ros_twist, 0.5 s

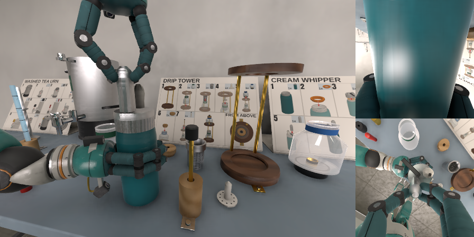R 419 103 254, 0 -1 -100, 62 -78 1, 16, tips 0 -17 145, 12 18 146, -12 13 146. L 458 61 100, 35 -94 -1, 94 35 1, 33, tips 0 27 144, 12 -24 145, -12 -23 145. Base. Head 3 14. Camera 196 5 237, 97 5 -25, 5 -100 0

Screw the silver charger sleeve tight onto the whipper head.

right_twist: {linear: {x: 0.000, y: 0.001, z: -0.001}, angular: {x: 0.00, y: 0.00, z: -0.68}}
right_gripper: {position: 0.001}
right_thumb: {thumb_x: 0.000, thumb_y: -0.007, thumb_z: 0.004}
right_index: {index_x: 0.000, index_y: 0.006, index_z: 0.001}
right_middle: {middle_x: 0.000, middle_y: 0.007, middle_z: 0.002}
left_twist: {linear: {x: 0.000, y: 0.000, z: 0.000}, angular: {x: 0.00, y: 0.00, z: 0.00}}
left_gripper: {position: 0.018}
left_thumb: {thumb_x: 0.000, thumb_y: 0.000, thumb_z: 0.000}
left_index: {index_x: 0.000, index_y: 0.000, index_z: 0.000}
left_middle: {middle_x: 0.000, middle_y: 0.000, middle_z: 0.000}
cmd_vel: {linear: {x: 0.000, y: 0.000}, angular: {z: 0.000}}
head: {pan: 0.00, tilt: 0.00}
